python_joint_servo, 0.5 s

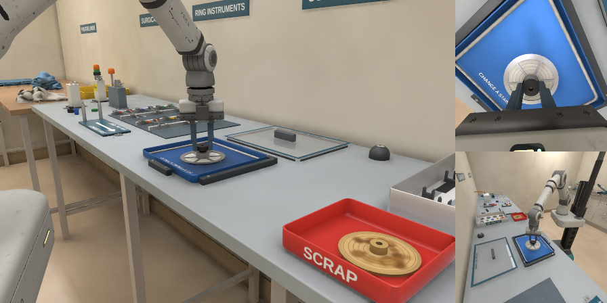R joints -48 50 79 1 51 147, 489 478 41, 0 1 -100, 99 -16 0, 30. Torso joints 485. Camera 294 -400 294, 28 92 -29, 96 -29 -1
arm.servo_j([-0.837, 0.865, 1.382, 0.010, 0.891, 2.560])
arm.gripper.move(0.030)
torso.move(0.485)

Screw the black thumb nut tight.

arm.servo_j([-0.836, 0.868, 1.374, 0.013, 0.902, 2.474])
arm.gripper.move(0.045)
